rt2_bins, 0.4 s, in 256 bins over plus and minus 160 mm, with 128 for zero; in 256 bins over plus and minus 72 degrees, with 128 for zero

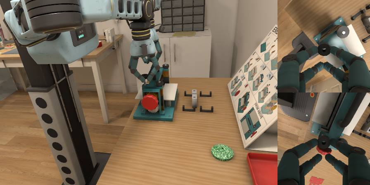R 375 -107 968, 0 0 -100, 93 38 0, 21, tips 19 -18 131, 19 19 131, -19 10 129, -19 -11 128. L 355 67 968, -1 0 -100, 80 -60 -1, 21, tips 19 19 130, 19 -18 130, -19 -6 126, -19 6 126. Base. Camera 546 -757 1257, -26 85 -46, 96 24 -10

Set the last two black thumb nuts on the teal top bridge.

0 128 128 128 128 128 128 242 128 133 126 128 120 124 128 120 124 128 135 125 128 128 128 128 128 128 240 128 128 128 128 128 128 128 128 128 128 128 128 128 128 128
